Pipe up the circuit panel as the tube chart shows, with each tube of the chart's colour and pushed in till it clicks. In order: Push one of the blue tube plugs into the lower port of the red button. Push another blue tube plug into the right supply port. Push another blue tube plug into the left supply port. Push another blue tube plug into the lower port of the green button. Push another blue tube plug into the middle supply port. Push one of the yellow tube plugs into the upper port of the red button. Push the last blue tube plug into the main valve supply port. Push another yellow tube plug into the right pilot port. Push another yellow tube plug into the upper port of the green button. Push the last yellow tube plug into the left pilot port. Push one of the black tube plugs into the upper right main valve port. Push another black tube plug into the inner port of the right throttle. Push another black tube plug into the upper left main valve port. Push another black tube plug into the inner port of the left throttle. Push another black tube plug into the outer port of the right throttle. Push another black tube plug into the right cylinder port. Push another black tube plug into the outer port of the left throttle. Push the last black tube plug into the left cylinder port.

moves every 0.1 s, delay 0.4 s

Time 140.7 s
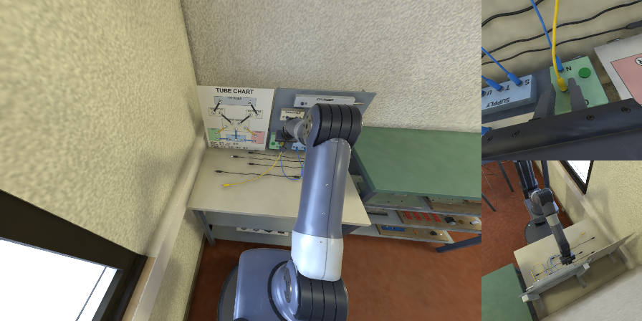C549 R558654424505586550400500509024e548555327

R456502464500471500500
R449507469500466500500
R446509471499464500500
R445509471499463500500
R443509471500462500500
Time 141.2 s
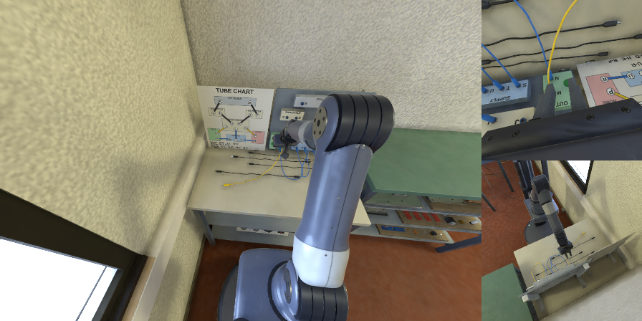C549 R547646406494586550401500487024e546543313

R444509471500462501500
R445510470499462501500
R446512471499464500500
R448516472500465500500
R452521473500467501500
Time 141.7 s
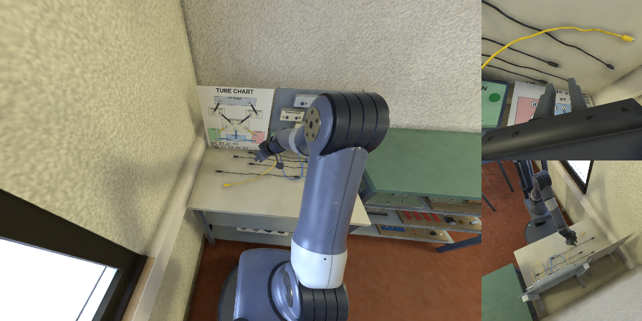C549 R518651390465587535431501428024e540540310

R456525475500469501500
R464523480500475501500
R475517485499483500500
R487509492500490500500
R495503496
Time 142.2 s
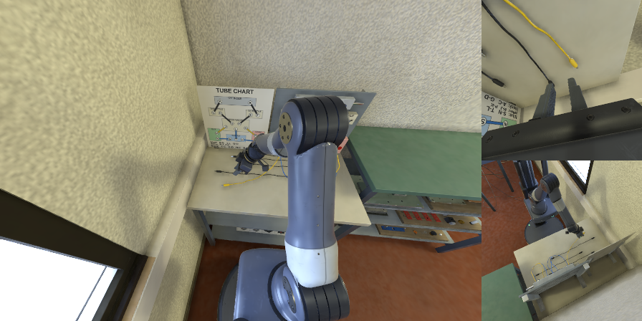C549 R490660375451587506488500401024e531545315

hold
hold
hold
R500507500500499500500
R499516501500497500500
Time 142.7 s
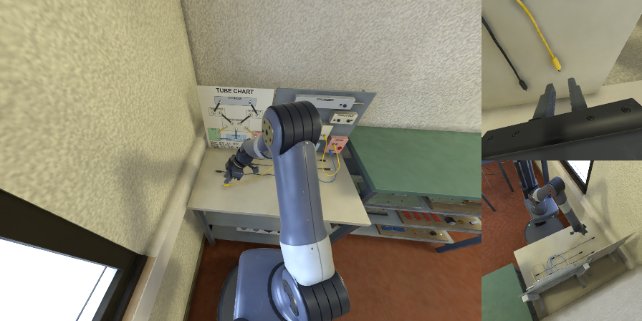C549 R480667370451587495512500401024e524551321

R499523502500497500500
R499524501500497500500
R500521500
R501516500
R501510499
R501507499
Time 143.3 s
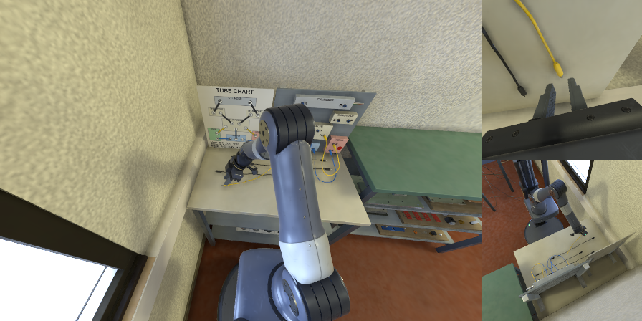C549 R480673371451587493515500401024e523555325

hold
hold
R501501499500500500494
R501499500500500500476
hold
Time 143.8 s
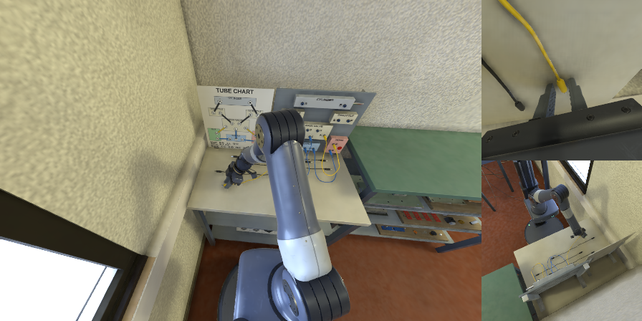C549 R480681371451587492516500401024e522560329

hold
hold
R500498499
R500494499
R502488500
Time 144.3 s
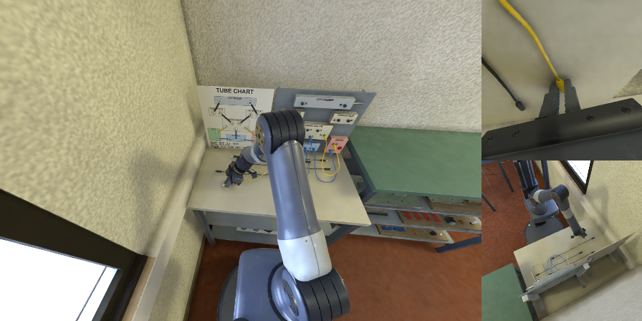C549 R480681371451587492516500401011e522560329

R510481503500504500500
R520475506500510500500
R535472512500518500500
R548473517500524500500
R556475520500528501500
R559475521500530500500
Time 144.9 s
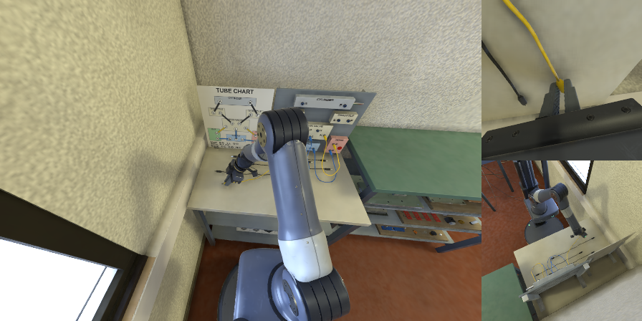C549 R481676372451587493514500401011e523557327

R559475521500530500500
R559475520501530500500
R560476520501530499500
R560475521500530499500
R560474522500531500500
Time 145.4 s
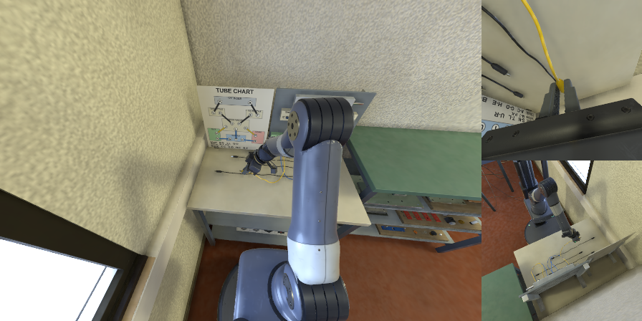C549 R507662381452586515469500405011e538547318

R560475522500531500500
R559476521500530500500
R558476521501529499500
R556481521501528499500
R552487521500526499500
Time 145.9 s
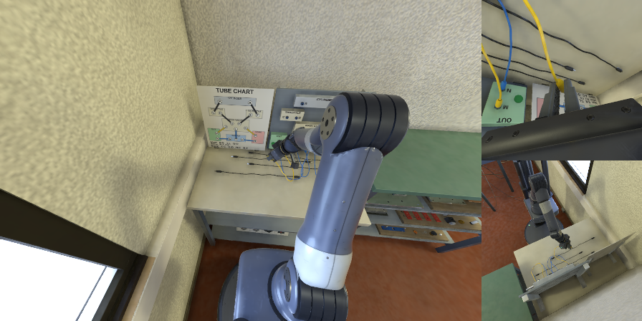C549 R539649393468586539423500437011e548540309

R547494520500524500500
R540499517501521500500
R529502513501515499500
R518501508500509499500
R509500503
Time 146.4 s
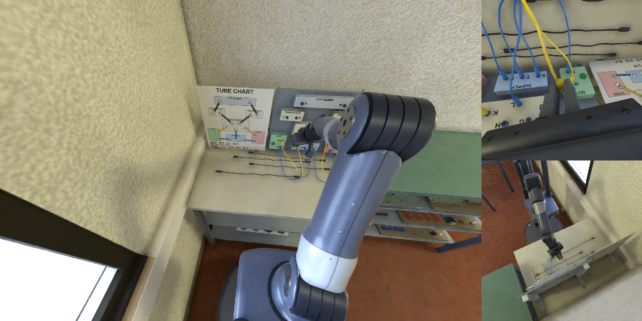C549 R569638404492586550401500484011e554540307

R503500500500501500500
hold
hold
R499499499
hold
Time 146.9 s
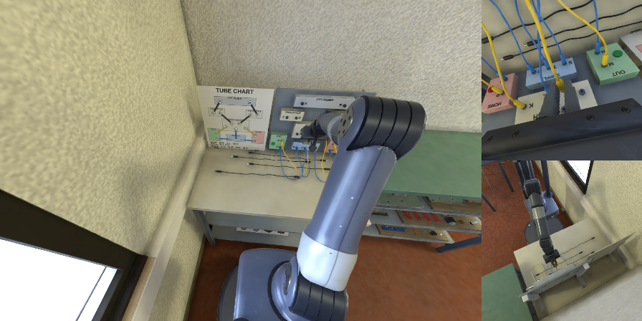C549 R584638410505586551400500509011e558544312

R499499499
R499499499
R499499499
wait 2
R495502503
R489504508
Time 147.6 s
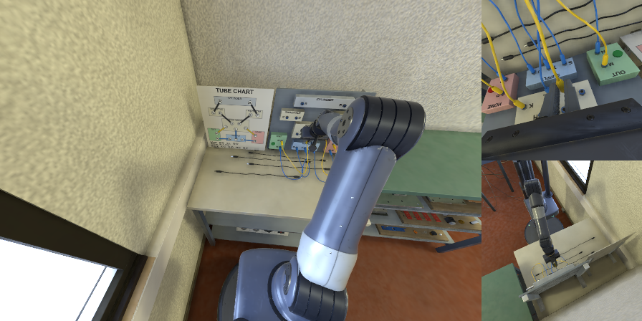C549 R583638410505586551400500509011e557544312

R484506512
R483506514501500500500
R488505513
R494502512
R500499510
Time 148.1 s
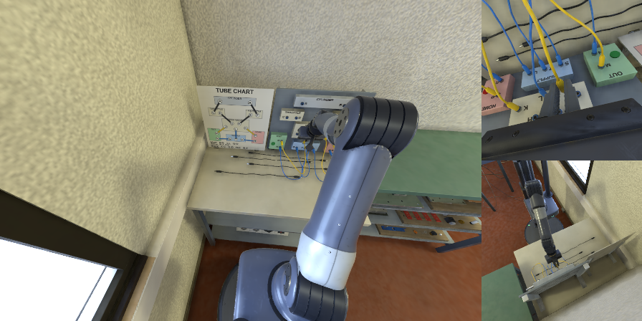C549 R580640413505586550400500509011e557545313

R501500508
R501499508
R501499509
R501499510
R500499512
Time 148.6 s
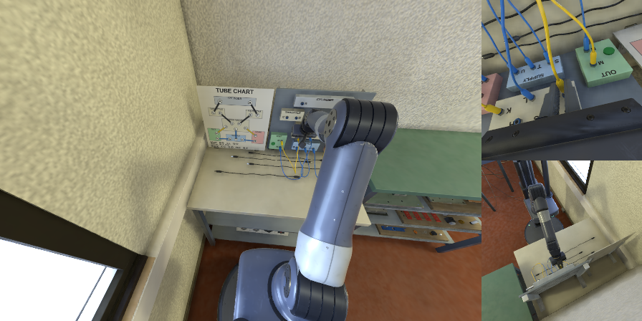C549 R576642420505586551400500509011e555548318

R500499512
R500499513
R500499509
hold
hold
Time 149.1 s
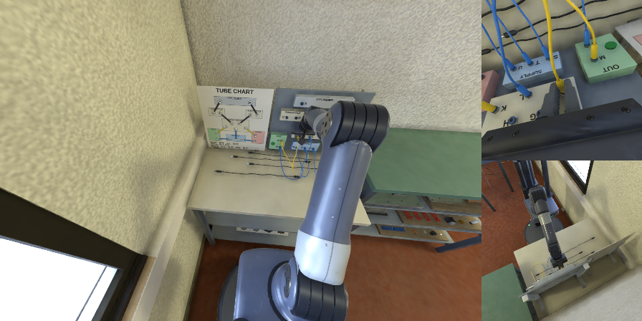C548 R576642424505587550400500509011e555551322

R500499503
R499499498
R499499497
R499499497
hold
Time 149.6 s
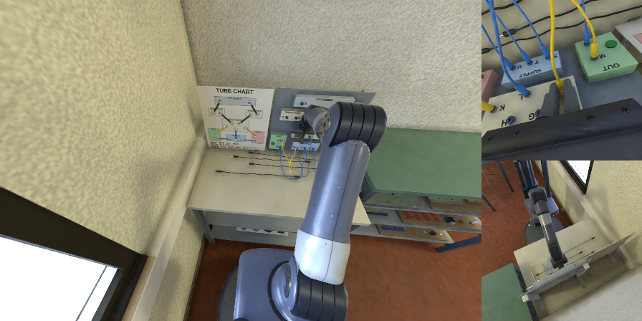C548 R577642425505587549400500509011e556552323

hold
R499498497500500500513
hold
hold
R500500499
R500497498
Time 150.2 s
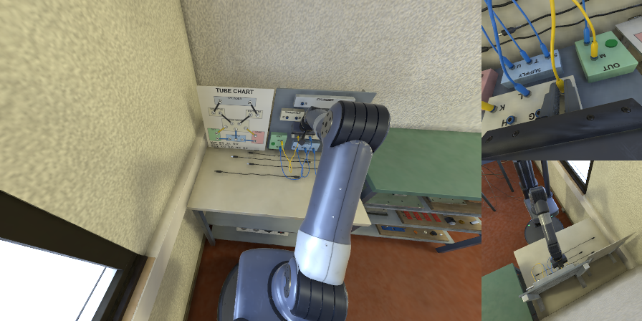C549 R577642424505586551400500509011e555551321

R500493495
R499486488
R497478478
R490475470500497500500
R479477467500492500500
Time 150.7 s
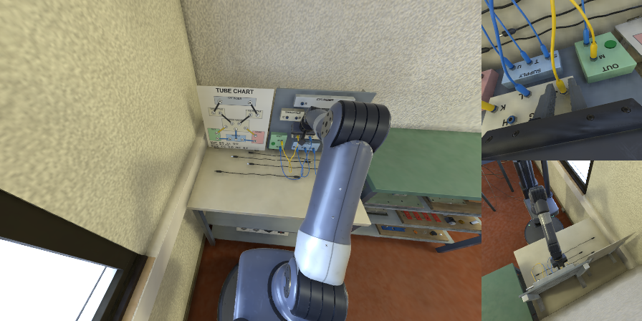C549 R576641423505586551400501509024e555551321

R464481471499485500500
R448485479499479500500
R439490486499475500500
R434494489499472500500
R432497490500471501500
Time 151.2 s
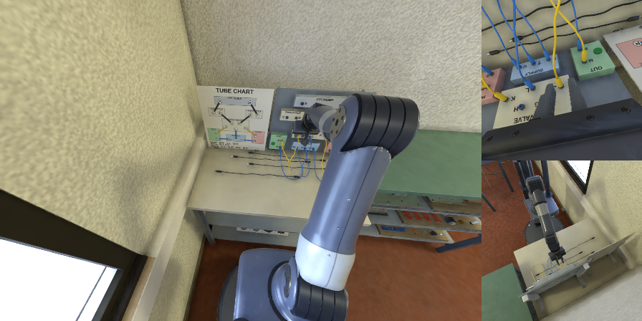C549 R571631412503586552400501504024e552541309

R432500490500471501500
R434505490500472500500
R437512490499473500500
R441522491499475501500
R446534492500477501500
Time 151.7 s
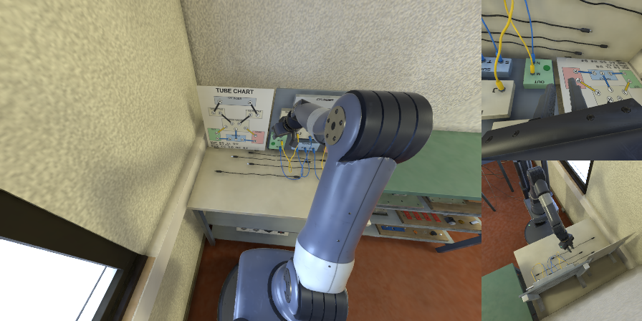C549 R539626403480586547409501459024e544536302

R450543492500478500500
R453546492500480500500
R454545492500480501500
R454541492500480501500
R454536492500480500500
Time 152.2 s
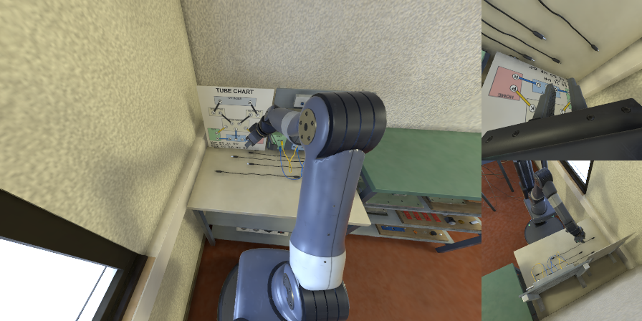C549 R506636399461586531438500421024e536540309

R454531492500481500500
R462524493500484500500
R475516495500489500500
R486508497500494501500
R495502498500497501500
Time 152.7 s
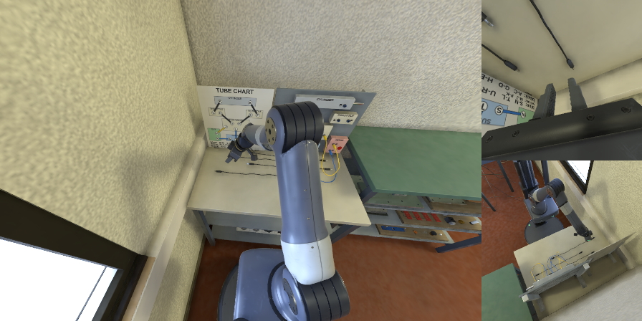C549 R480659395452587514472500404024e525553324

R500499499
hold
hold
hold
hold
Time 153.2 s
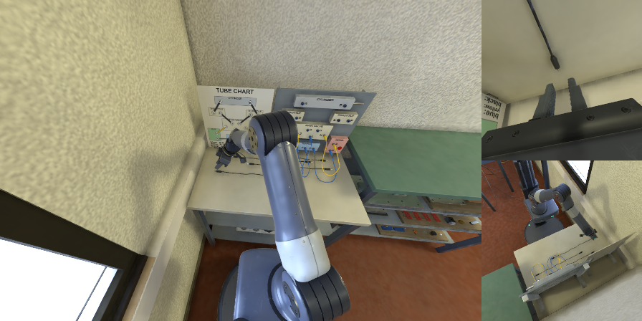C549 R468667392450587504491500400024e518561329

R502499499
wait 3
R501506500
R501514501
R502522502
R502524502
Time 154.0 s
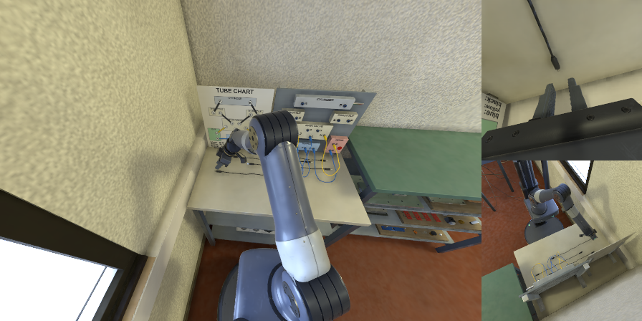C549 R468667392450587504491500400024e518561329

R501521500
R501516499
R501510499
R501506499
hold
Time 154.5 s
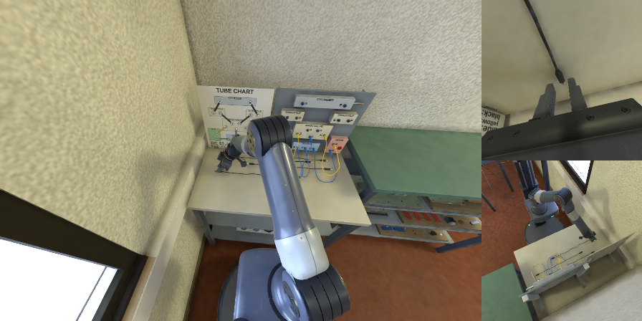C549 R468677394450587504491499400024e517567333

hold
R501501500500500499494
R501499500500500499476
R501499499500500500500
hold
R501499499
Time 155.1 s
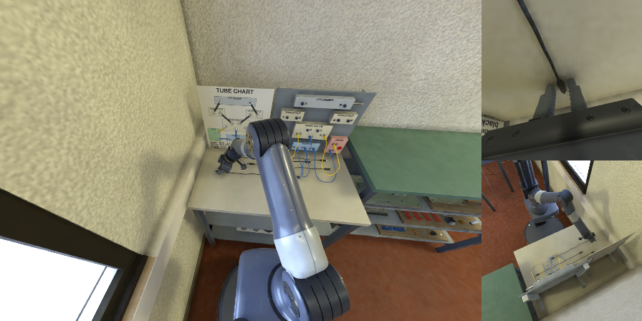C549 R468681394450586505491500400024e516570335

R501498499
R501494499
R501488499
R501477497500502500500
R501466493500506500500
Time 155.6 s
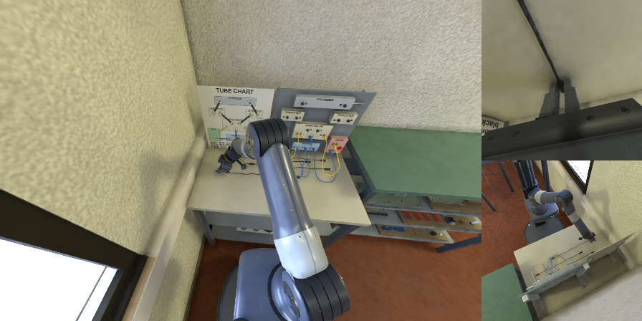C549 R469681394450587505491500400011e516569334

R502457488500510500500
R502451484500514500500
R503448482500516500500
R503446480500517500500
R503447480500517500500
